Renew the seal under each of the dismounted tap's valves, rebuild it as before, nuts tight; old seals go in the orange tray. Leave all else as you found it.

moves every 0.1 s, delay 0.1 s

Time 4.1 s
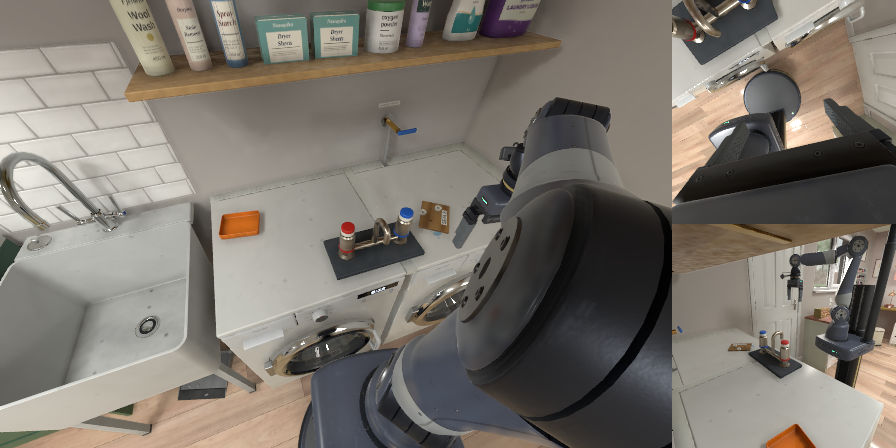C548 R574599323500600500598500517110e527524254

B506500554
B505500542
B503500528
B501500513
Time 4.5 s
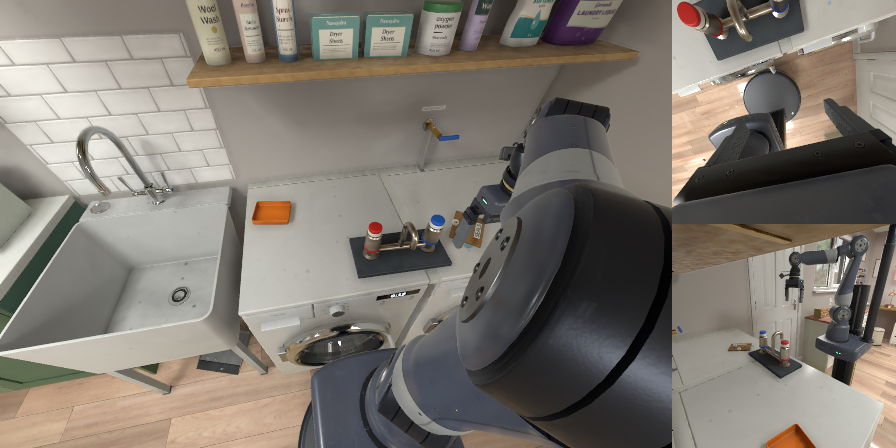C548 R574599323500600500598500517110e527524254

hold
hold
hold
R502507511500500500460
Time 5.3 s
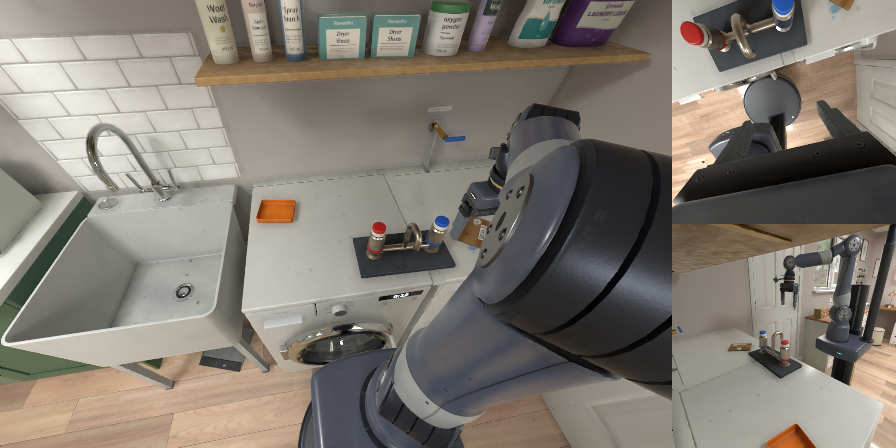C548 R575606334500600500599500516087e532524263

R506529546
R506528546501501500500
R506528546
R506528546501501500500
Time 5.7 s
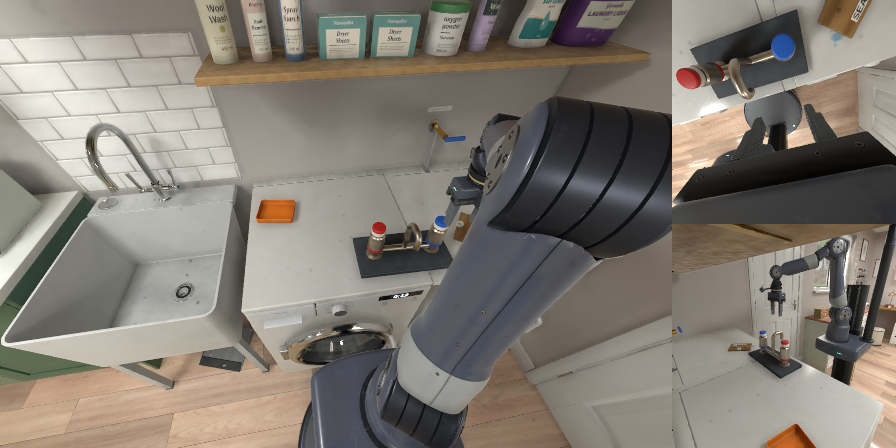C548 R578619354500600499599500515058e542527282

R505528545
R505525541501501500500
R504521533
R503513521501501500500
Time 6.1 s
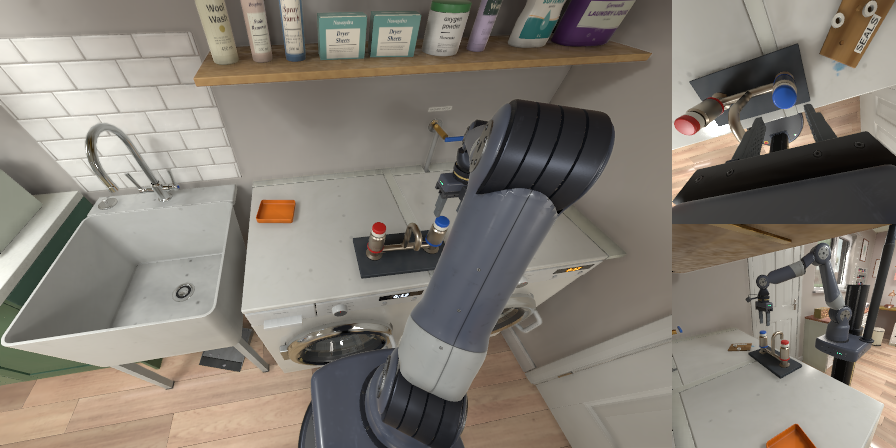C548 R580630373500600499599500513058e549534301

R501506511
R500501504
hold
hold
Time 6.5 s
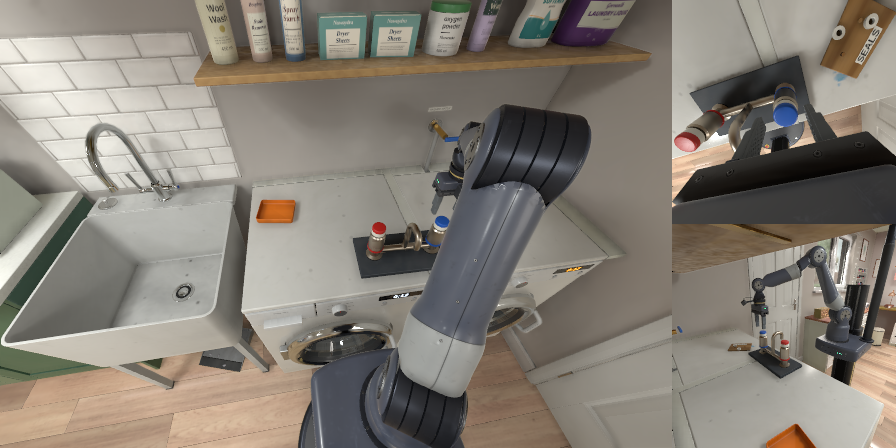C548 R581633377500600500599500513058e551538307

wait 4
R500499499
hold
hold
hold
R500506493
R501513489
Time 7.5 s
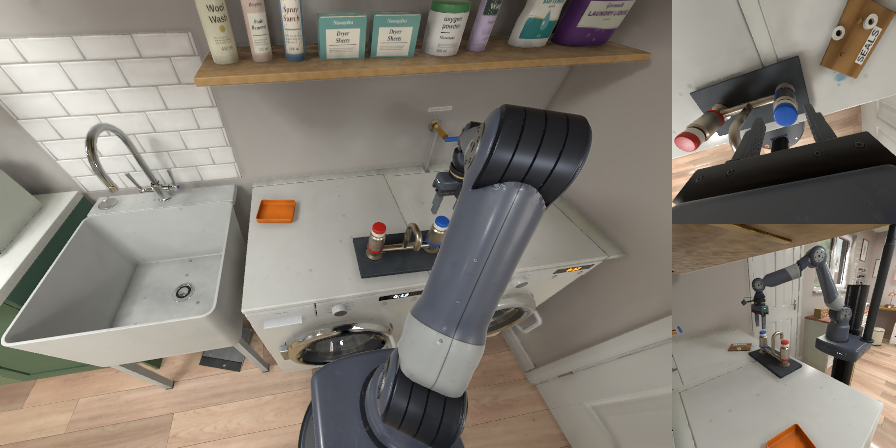C548 R581633377500600500599500513058e551538307

R501520491
R500524497
R500521499
R500513500
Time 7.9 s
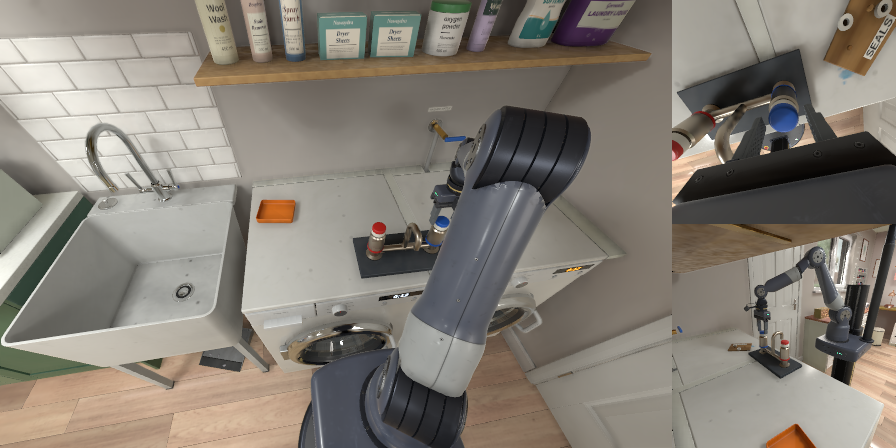C548 R581642374500600500599500513058e552539308

R500506499
hold
hold
R500499499500500500472
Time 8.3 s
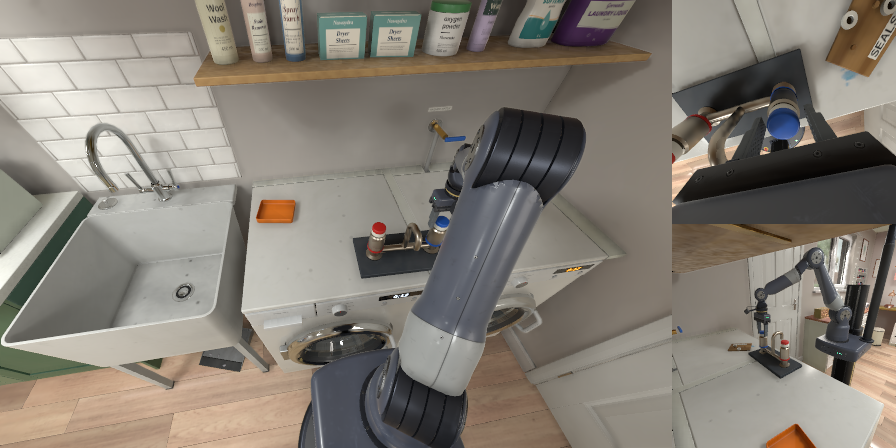C548 R581645374500600500599500513058e552540309

hold
hold
hold
hold
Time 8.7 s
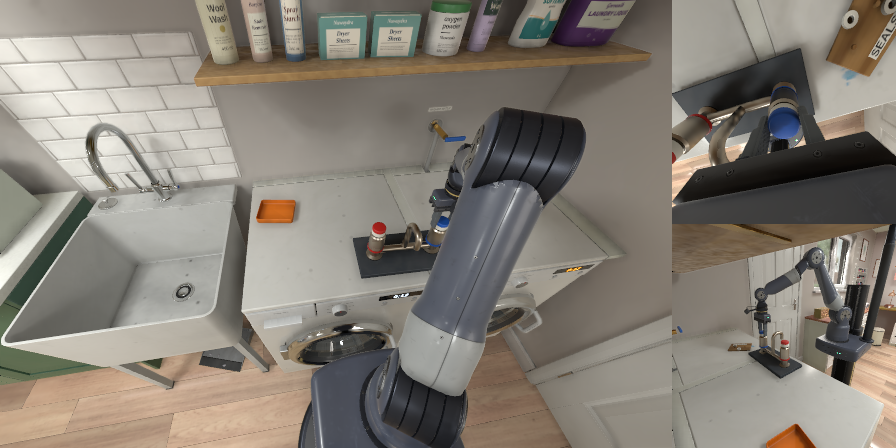C548 R581645374500600500599500513040e552540309

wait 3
R500497500
R501494500
R501490500
R500489499
R500491500
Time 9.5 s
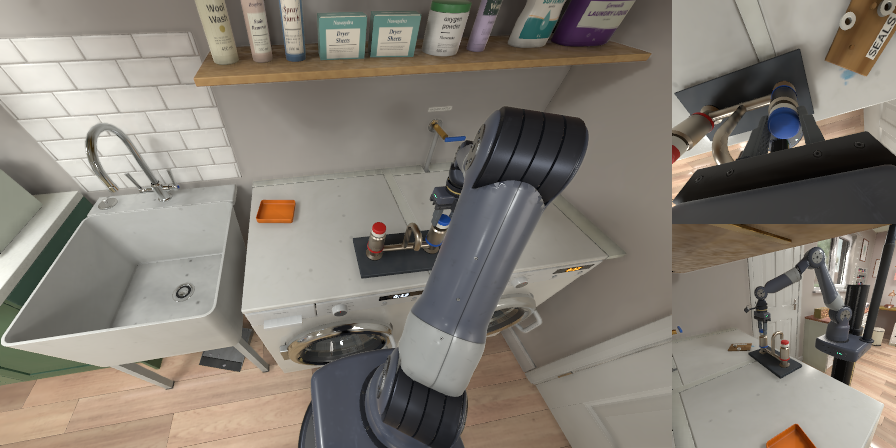C548 R581642374500600500599500513040e552539308

R500493500
R500496499
hold
hold
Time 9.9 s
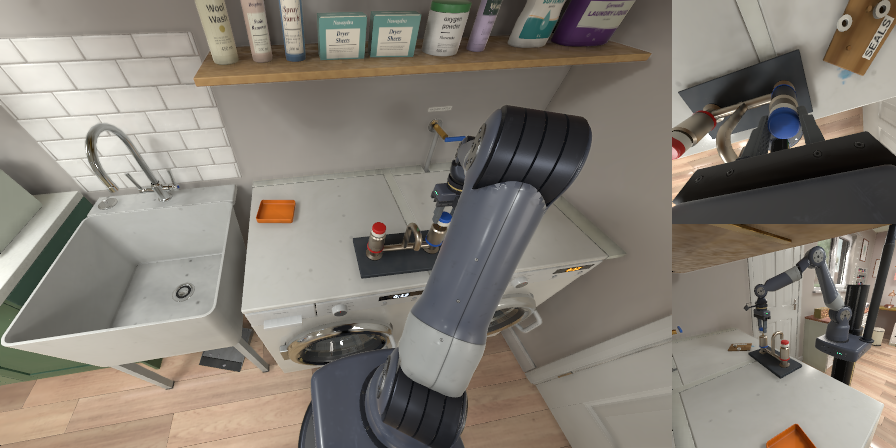C548 R581640374500600500599500513040e551539307

hold
R497492502
R493486506
R485494515
R478508523
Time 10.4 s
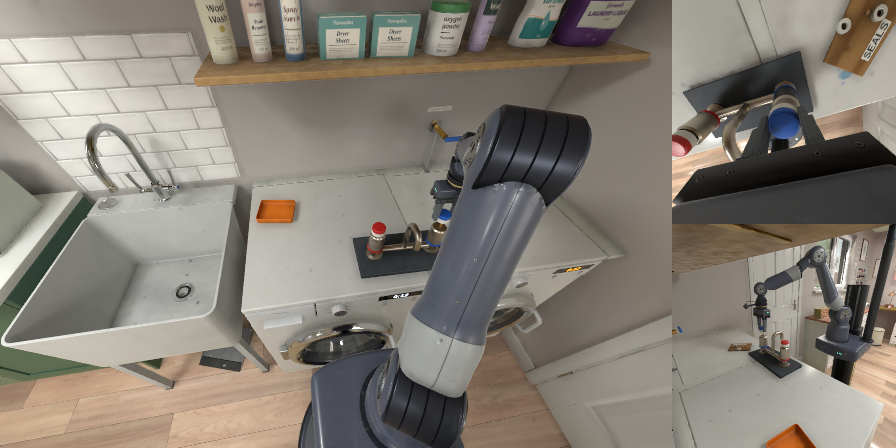C548 R579637376500600500599500513040e551538307

R475522527
R475530526
R476537525
R478539523
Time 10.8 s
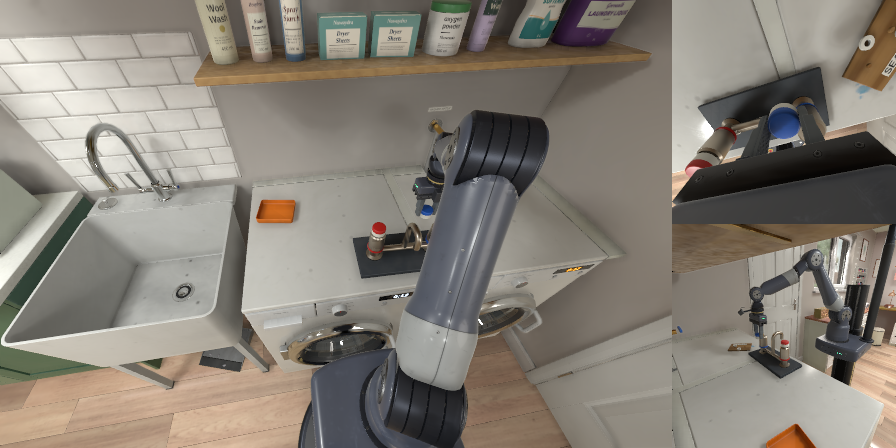C548 R569645387500600500599500513040e548544316

R479540522
R480540522
R481539520
R483538517
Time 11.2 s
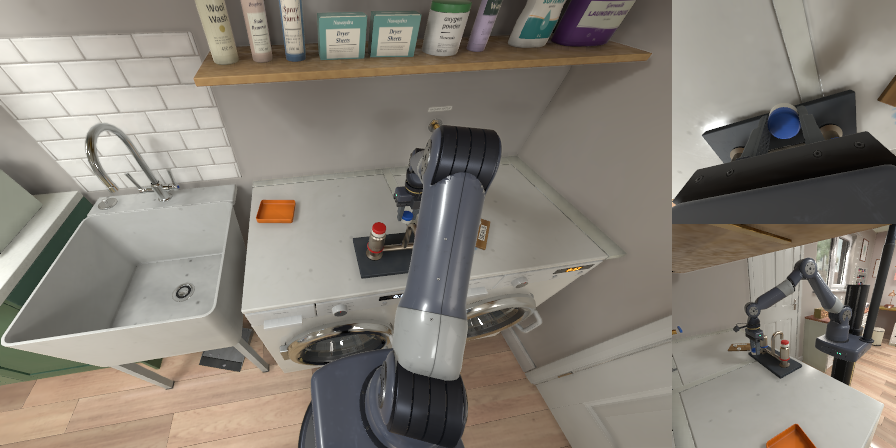C548 R560663397500600500599500513040e546555329

R489530511
R495521505
R499512501
R500506499
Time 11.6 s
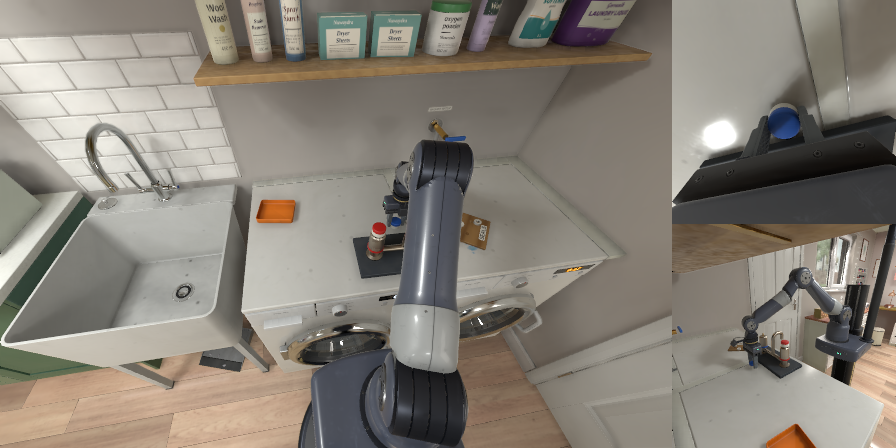C548 R555677402500600500599500513040e544565337

hold
R500500499
R500500499
hold
R501500499500500500511
hold
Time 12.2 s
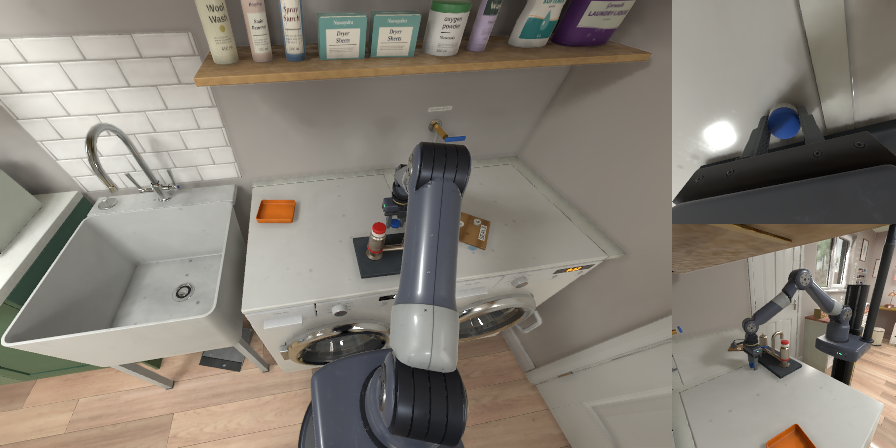C548 R555679402500600500599500513040e544566337

hold
hold
R500497499
R500487499
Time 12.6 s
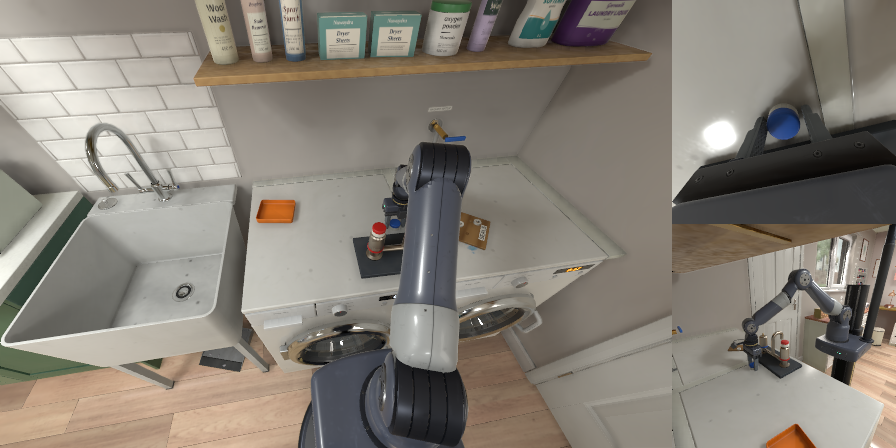C548 R555679402500600500599500513051e544566337

R501475497
R506464492500502500500
R512458486500503500500
R517456481500504500500
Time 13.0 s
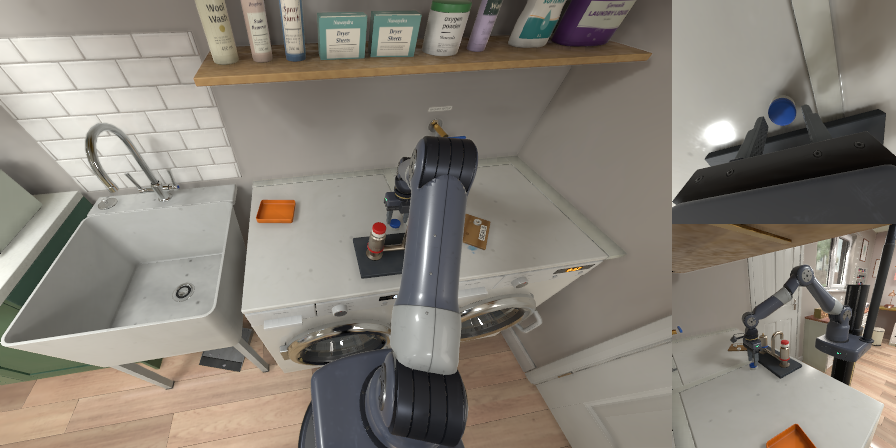C548 R556669401500600500599500512051e544560333

R520457477500505500513
R523460474500506500500
R525463471499506500500
R528467468499506500500
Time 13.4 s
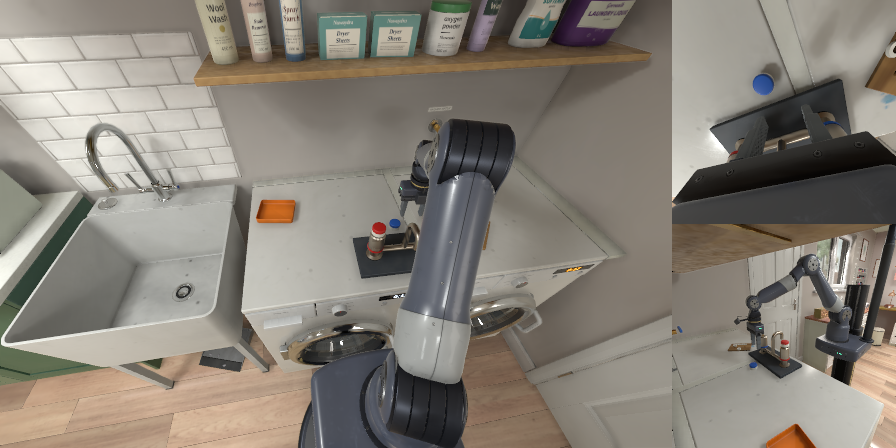C548 R564651392500600501600500504051e547548321

R530473467500506500500
R529483468500505500500
R523493474499504500500
R514500484499503499500
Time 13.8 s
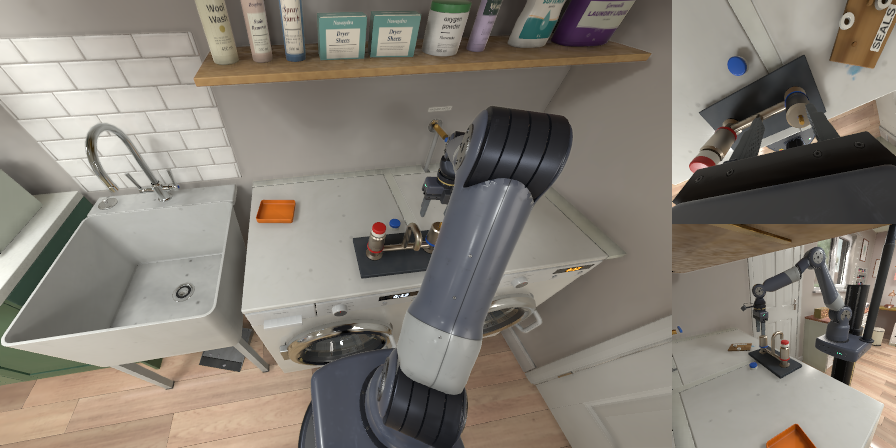C548 R577640378500600501600501496064e550539309

R506503493
R502503498
hold
hold
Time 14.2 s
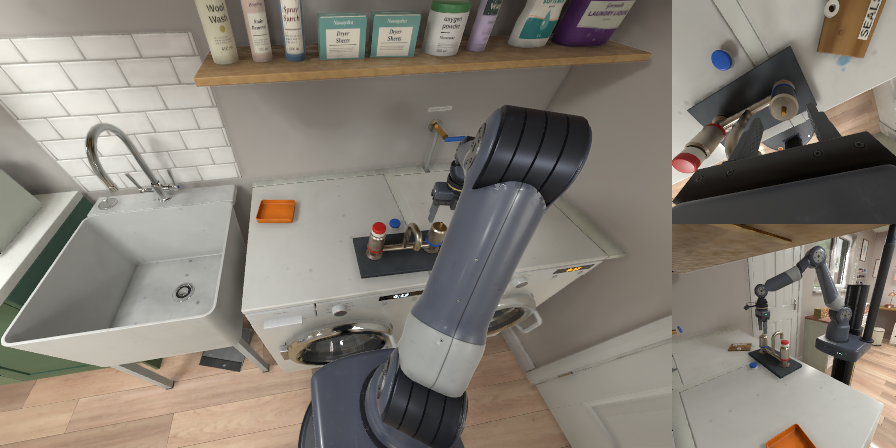C548 R581640374500600500600500493064e551538307

hold
hold
R499510499
R500521499
R500528500
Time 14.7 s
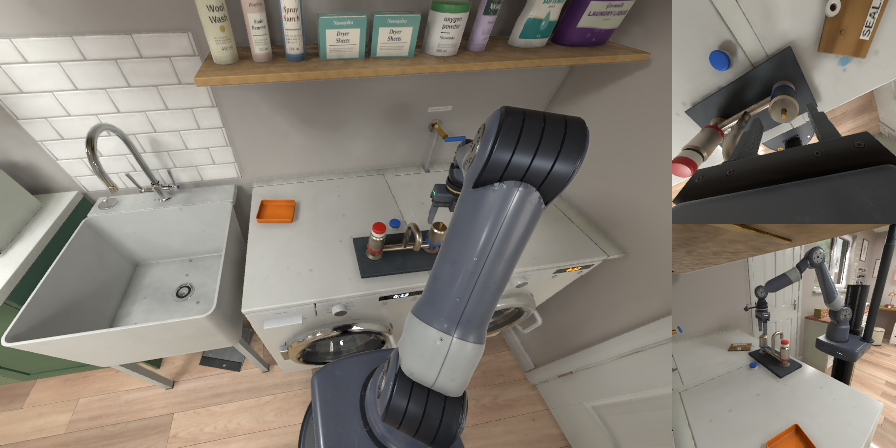C548 R581643374500600500600500493064e552539308

R500529500
R500524499
R500516499
hold
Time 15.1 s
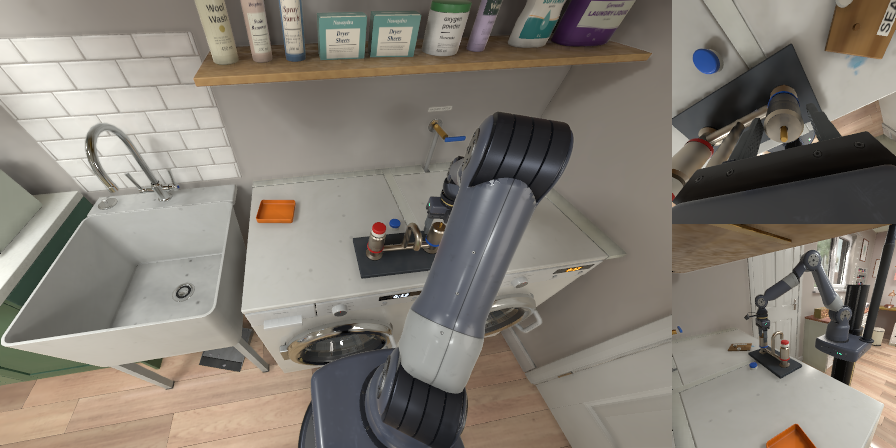C548 R581655374500600500600500493064e554543313

R499501499
R500499499501500500472
hold
hold
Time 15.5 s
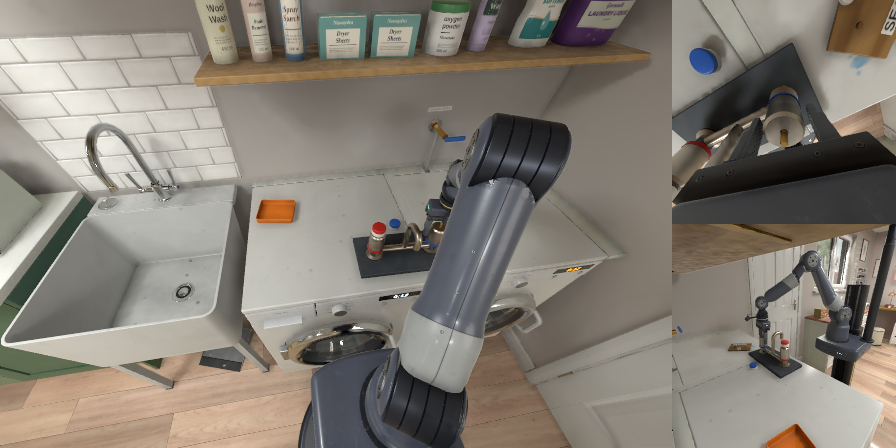C548 R581656374500600500600500493058e554544314

hold
hold
hold
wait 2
R499488500
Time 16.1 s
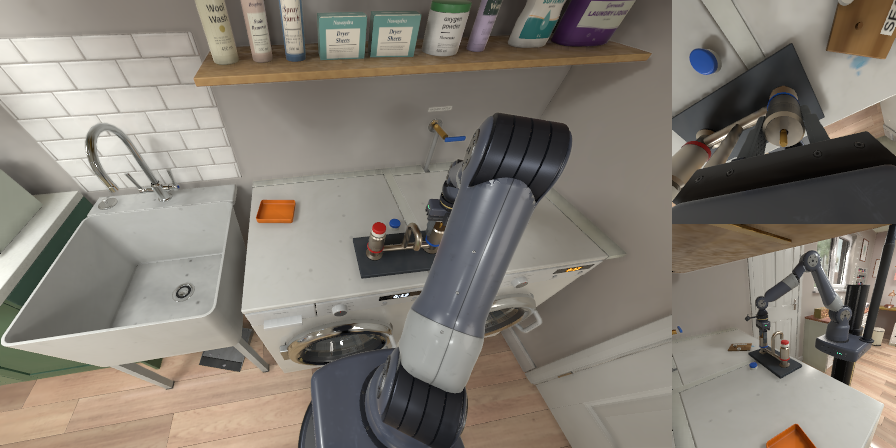C548 R581656374500600500600500493047e554543313

R499475499
R500466499
R500463499
R500461499
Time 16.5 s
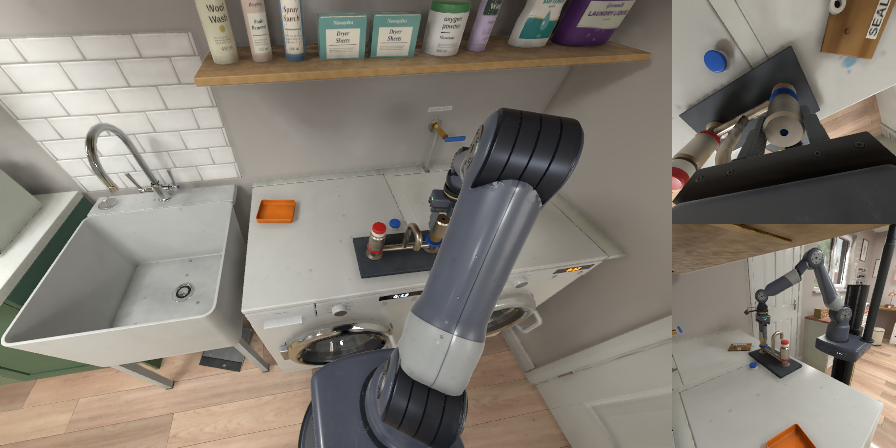C548 R581645374500600500600500493047e552540309

R502463498
R509474496499499500500
R516489494499498500500
R524508493500496500500
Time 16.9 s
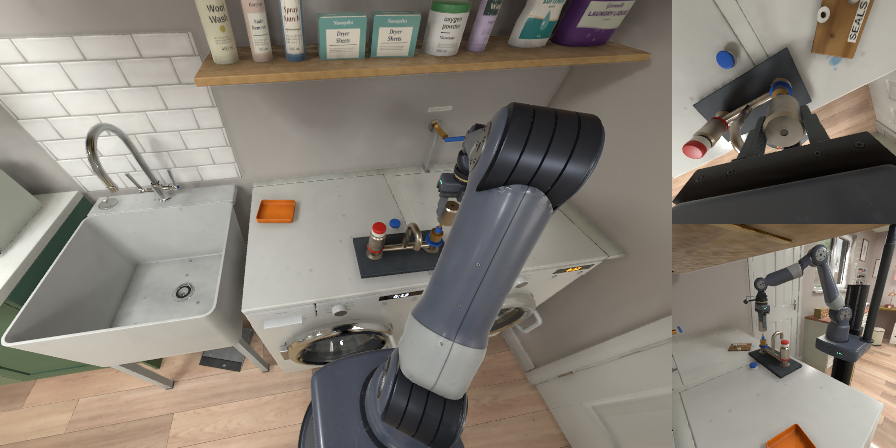C548 R583632373500600500600500494047e551536304

R530525491500495500500
R531537491500494500500
R529542492500494500500
R527543492500494500500
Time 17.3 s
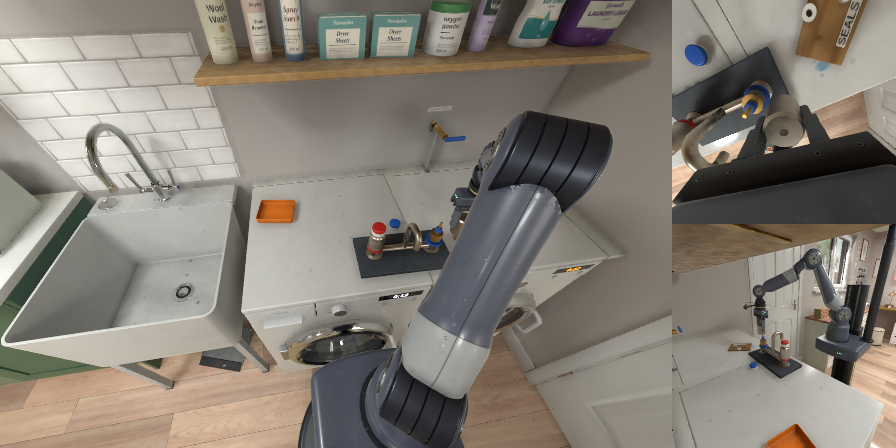C548 R595644370500600500600500502047e557540307

R526544492501494500500
R524544493501495499500
R521542493500495499500
R513533496
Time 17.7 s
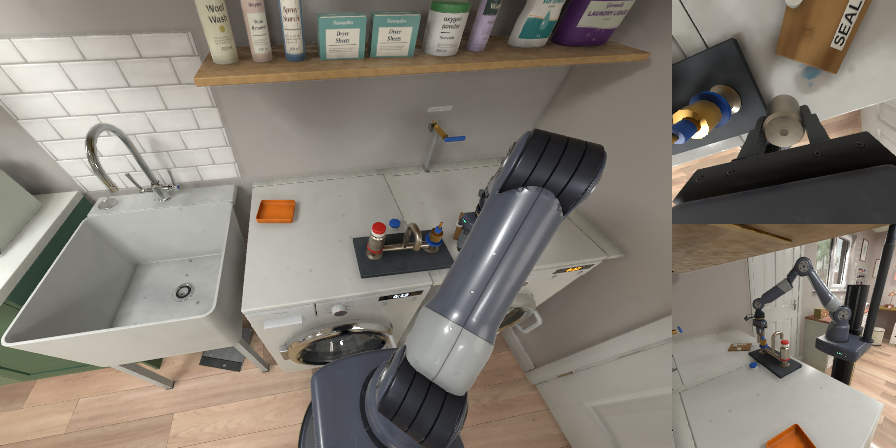C548 R606663366500600500599500511047e567549313

R506524498500499500500
R501514499
R500507499
hold
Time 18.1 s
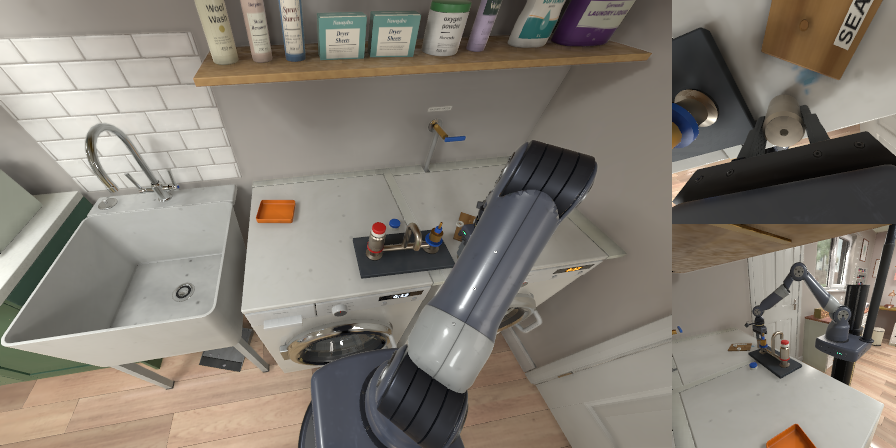C548 R609673366500600500599500513047e572555317

hold
R499501499500500500511
hold
R500500499
